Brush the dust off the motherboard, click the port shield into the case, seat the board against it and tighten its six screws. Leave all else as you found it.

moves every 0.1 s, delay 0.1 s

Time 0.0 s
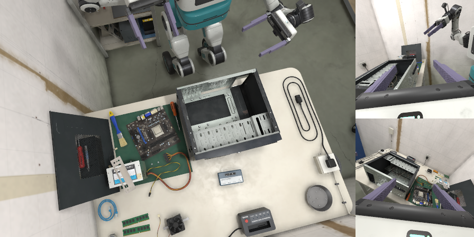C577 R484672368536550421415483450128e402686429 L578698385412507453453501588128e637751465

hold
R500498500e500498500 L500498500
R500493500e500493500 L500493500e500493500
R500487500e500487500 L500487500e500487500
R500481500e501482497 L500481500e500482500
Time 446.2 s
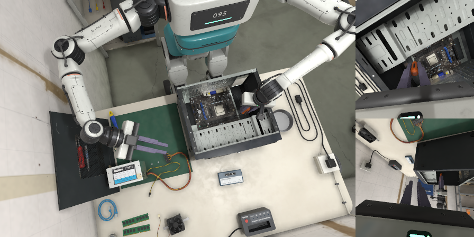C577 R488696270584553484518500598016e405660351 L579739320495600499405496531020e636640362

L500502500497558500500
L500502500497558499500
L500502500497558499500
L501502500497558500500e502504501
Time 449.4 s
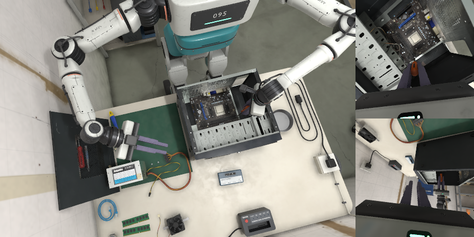C577 R488696270584553484518500598016e405660351 L579738319495600499499501600020e637642363

L500500501503443501500
L500500500503442501500e498494500
L499500500503442500500
L499499500503442500500
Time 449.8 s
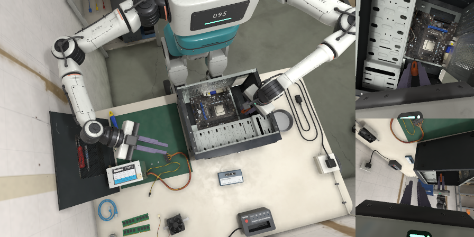C577 R488696270583553484518500598016e405660351 L579738320495600499423496563020e636640362

L500499500502442500500
L500500500502443501500e497492500
L499500501503443501500
L499500500503442501500
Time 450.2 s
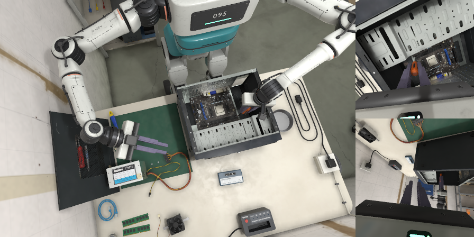C577 R488696270584553484518500598016e405660351 L579738320495600499402494481020e635637362

L500500499503442500500
L500500500503443500500e493490498
L500500500503443501500
L500499500503442501500
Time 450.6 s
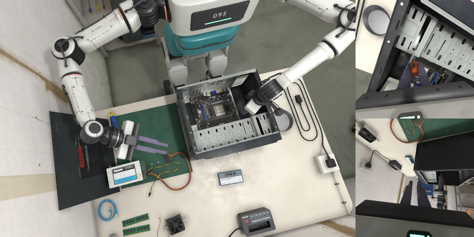C577 R488696270584553484518500598016e405660351 L579738319495600499452496413020e633634362

L500500500503442501500
L500501500503447500500e492490498
L500501500502467500500
L500500499501488500500
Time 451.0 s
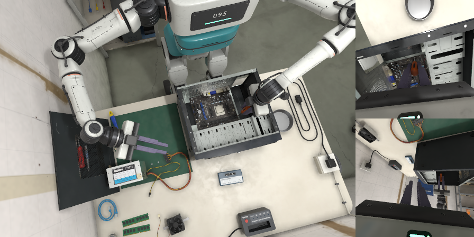C577 R488696270584553484518500598016e405659351 L579739320495600499532500405020e630630361

L500500500
hold
L500500500500501500500
L500501500500504500500
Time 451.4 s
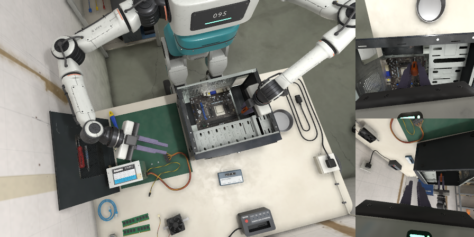C577 R488696270584553484518500598016e405660351 L579739320495600499534501406020e631631361

L500503500499507500500
L498503501499509500500
L496502501499510500500
L500502499500510500500
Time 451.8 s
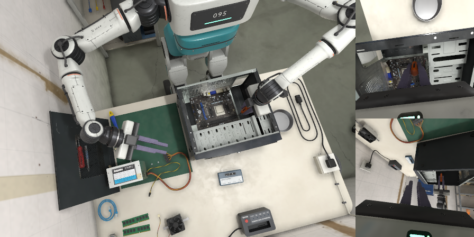C577 R488696270584553484518500598016e405659351 L578739320495600499522500402020e630631361

L506502497500509501500
L503502501499509501500
L498502504499509499500
L498502500499509498500
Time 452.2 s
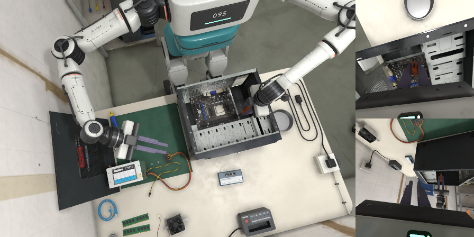C577 R488696270583553484518500598016e405660351 L579739320494600498510499400020e632632361

L502502496500510499500
L503502500500510500500
L501502506499509500500
L499502502499509499500
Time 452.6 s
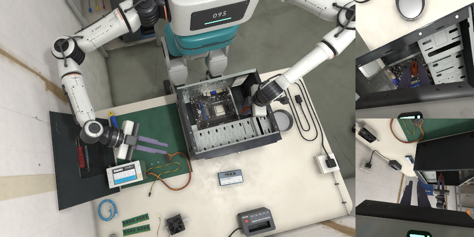C577 R488696270584553484518500598016e405660351 L579739320494600498494497400020e633633362

L498502496501509499500
L501502499501509500500
L504502504499510500500
L500502503499510500500
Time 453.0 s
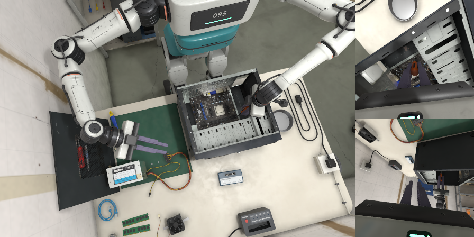C577 R488696270584553485518500598016e405660351 L579739319495600499482498402020e633634362

L496502499500509499500
L497502499501509499500
L501502500500509501500
L502502501
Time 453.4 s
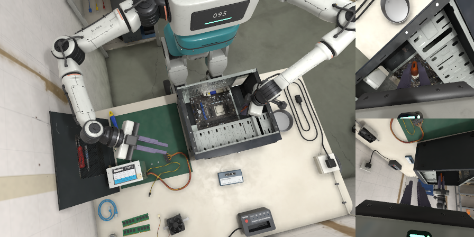C577 R488696270584553484518500598016e405660351 L579739319496600500469498405020e633634361

hold
L500502501500501499500
hold
L501502501500500500500
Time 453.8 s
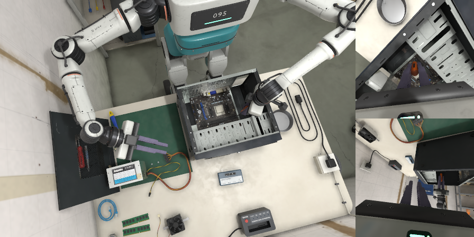C577 R488696270584553484518500598016e405660351 L579739319495600499465497406020e633634361

hold
L501502500500503500500
L500502500500507499500
L502502499500509499500
